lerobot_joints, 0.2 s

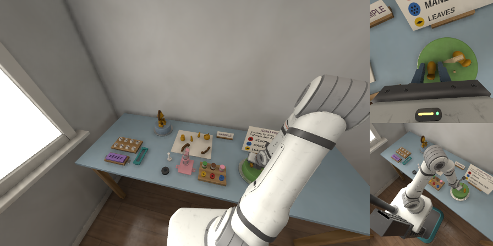R joints 39 29 137 140 14 30, 430 -257 92, 42 -15 -89, -45 -89 -7, 31. Torso joints 538. Base. Camera 8 152 778, 75 2 -66, 3 -100 0
{"j1.pos": 39.2, "j2.pos": 28.8, "j3.pos": 136.6, "j4.pos": 139.7, "j5.pos": 13.9, "j6.pos": 29.6, "grip.pos": 29, "t1.pos": 538.2, "forward.pos": 0.0, "left.pos": 0.0, "turn_left.pos": 0.0}

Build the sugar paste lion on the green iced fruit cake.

{"j1.pos": 39.2, "j2.pos": 28.4, "j3.pos": 136.8, "j4.pos": 139.0, "j5.pos": 13.7, "j6.pos": 30.3, "grip.pos": 29, "t1.pos": 538.3, "forward.pos": 0.1, "left.pos": 0.0, "turn_left.pos": 0.0}
